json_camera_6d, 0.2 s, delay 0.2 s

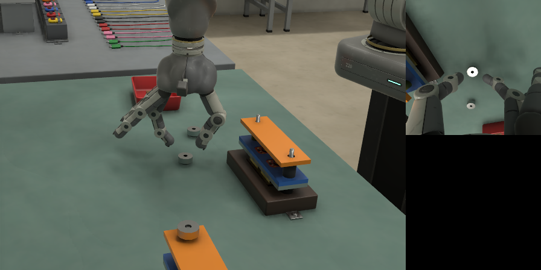R -36 4 1133, -4 90 43, -99 -9 9, 42, tips 0 -34 175, 30 124 157, 0 31 178, -30 125 157. Camera 552, 5 -90 -43
{"arm": {"position": [-0.036, 0.004, 1.133], "rotation": [-0.124, 0.425, -0.897, -0.991, -0.093, 0.093], "gripper": 0.042, "thumb": [0.000, -0.034, 0.175], "index": [0.030, 0.124, 0.157], "middle": [0.000, 0.031, 0.178], "ring": [-0.030, 0.125, 0.157]}}

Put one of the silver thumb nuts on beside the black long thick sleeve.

{"arm": {"position": [-0.037, 0.021, 1.141], "rotation": [-0.123, 0.425, -0.897, -0.991, -0.093, 0.092], "gripper": 0.042, "thumb": [0.000, -0.034, 0.175], "index": [0.030, 0.124, 0.157], "middle": [0.000, 0.032, 0.178], "ring": [-0.030, 0.125, 0.157]}}
